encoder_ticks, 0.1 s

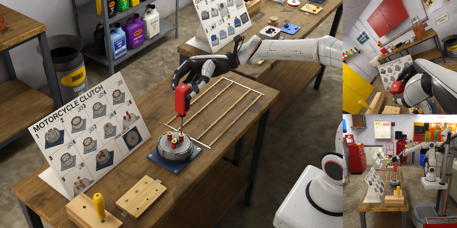R joints 14 0 115 59 69 -47, 607 142 303, -2 91 -41, 100 -1 -7, 36, tips 18 38 179, 32 95 177, 5 96 175, -14 57 94, -30 56 84. Torso joints 474. Base. Camera -9 1026 1108, 46 -61 -65, -80 -61 0
2202,2046,3352,2725,2834,1511,36,18,38,179,32,95,177,5,96,175,-14,57,94,-30,56,84,474,0,0,2048

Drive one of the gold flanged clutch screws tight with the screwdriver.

2202,2049,3356,2730,2832,1505,21,20,71,170,31,81,173,5,81,169,-14,57,94,-29,56,84,474,0,0,2048
